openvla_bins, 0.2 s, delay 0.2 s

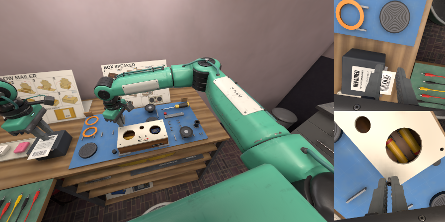R -227 64 589, 0 71 70, -24 68 -69, 8. L -477 93 464, 0 72 69, 24 67 -70, 22. Base. Camera 572, 0 -72 -70

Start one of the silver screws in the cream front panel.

127 128 128 128 127 125 1 128 128 128 128 128 128 50 128 128 128
